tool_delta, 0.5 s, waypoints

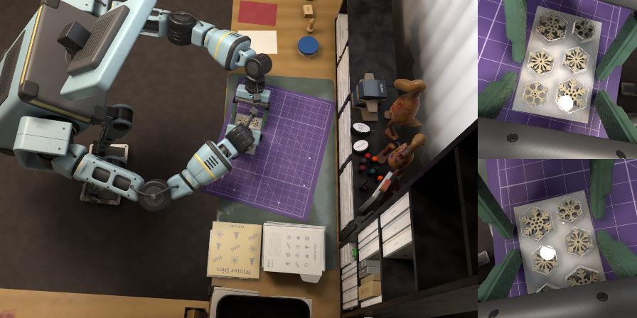R 66 1528 705, 12 85 50, 97 0 -23, 94. L 75 1524 745, -13 82 -56, -97 0 23, 96. Camera 1550, 3 93 37, 100 -3 0

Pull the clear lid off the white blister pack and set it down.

R498500503500500500496 L499499500500500500492
